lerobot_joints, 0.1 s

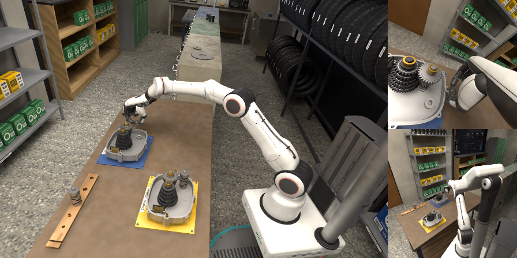R joints 46 47 59 9 43 -37, 684 -544 82, 7 2 -100, 86 -51 5, 0, tips 24 53 154, 26 76 157, 9 64 89, -14 61 79, -31 59 72. Torso joints 461. Base. Camera 606 575 839, -18 -80 -57, -98 16 10
{"j1.pos": 46.0, "j2.pos": 47.1, "j3.pos": 59.1, "j4.pos": 8.7, "j5.pos": 42.9, "j6.pos": -37.2, "grip.pos": 0, "thumb_x.pos": 24.3, "thumb_y.pos": 53.2, "thumb_z.pos": 154.5, "index_x.pos": 26.2, "index_y.pos": 76.3, "index_z.pos": 157.2, "middle_x.pos": 9.4, "middle_y.pos": 63.9, "middle_z.pos": 88.9, "ring_x.pos": -14.1, "ring_y.pos": 61.0, "ring_z.pos": 79.1, "little_x.pos": -31.2, "little_y.pos": 59.4, "little_z.pos": 71.8, "t1.pos": 461.0, "forward.pos": 0.0, "left.pos": 0.0, "turn_left.pos": 0.0}

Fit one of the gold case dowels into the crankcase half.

{"j1.pos": 46.0, "j2.pos": 47.3, "j3.pos": 59.6, "j4.pos": 9.2, "j5.pos": 42.2, "j6.pos": -37.3, "grip.pos": 0, "thumb_x.pos": 25.3, "thumb_y.pos": 60.2, "thumb_z.pos": 151.5, "index_x.pos": 27.3, "index_y.pos": 70.0, "index_z.pos": 153.2, "middle_x.pos": 9.4, "middle_y.pos": 63.7, "middle_z.pos": 88.9, "ring_x.pos": -14.5, "ring_y.pos": 60.7, "ring_z.pos": 79.1, "little_x.pos": -30.5, "little_y.pos": 59.1, "little_z.pos": 72.3, "t1.pos": 461.0, "forward.pos": 0.0, "left.pos": 0.0, "turn_left.pos": 0.0}
